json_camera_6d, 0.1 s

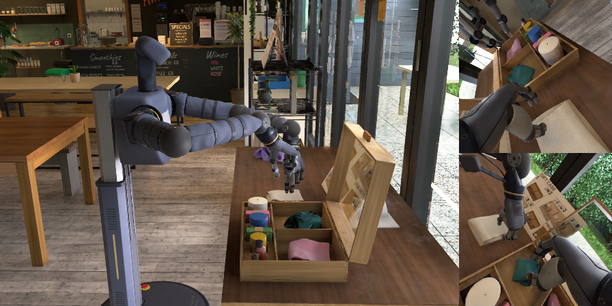R 185 68 1585, 2 95 30, 89 -15 43, 26, tips 15 26 124, 24 67 126, 6 67 125, -10 40 66, -22 39 60. L 229 129 1773, 2 90 43, 1 -43 90, 44, tips 15 -17 124, 24 -76 125, 6 -77 125, -10 -40 66, -22 -39 60. Base. Camera 743, -2 -95 -30
{"right": {"position": [0.185, 0.068, 1.585], "rotation": [-0.454, -0.259, 0.852, 0.891, -0.154, 0.428], "gripper": 0.026, "thumb": [0.015, 0.026, 0.124], "index": [0.024, 0.067, 0.126], "middle": [0.006, 0.067, 0.125], "ring": [-0.010, 0.040, 0.066], "little": [-0.022, 0.039, 0.060]}, "left": {"position": [0.229, 0.129, 1.773], "rotation": [-1.000, 0.014, 0.019, 0.012, -0.431, 0.902], "gripper": 0.044, "thumb": [0.015, -0.017, 0.124], "index": [0.024, -0.076, 0.125], "middle": [0.006, -0.077, 0.125], "ring": [-0.010, -0.040, 0.066], "little": [-0.022, -0.039, 0.060]}, "base": [0.000, 0.000, 0.000]}

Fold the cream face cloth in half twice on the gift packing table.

{"right": {"position": [0.185, 0.068, 1.585], "rotation": [-0.453, -0.260, 0.853, 0.892, -0.152, 0.427], "gripper": 0.026, "thumb": [0.015, 0.026, 0.124], "index": [0.024, 0.067, 0.126], "middle": [0.006, 0.067, 0.125], "ring": [-0.010, 0.040, 0.066], "little": [-0.021, 0.039, 0.060]}, "left": {"position": [0.231, 0.131, 1.775], "rotation": [-1.000, 0.013, 0.019, 0.012, -0.432, 0.902], "gripper": 0.037, "thumb": [0.015, -0.022, 0.124], "index": [0.024, -0.069, 0.125], "middle": [0.006, -0.069, 0.125], "ring": [-0.010, -0.040, 0.066], "little": [-0.021, -0.039, 0.060]}, "base": [0.000, 0.000, 0.000]}
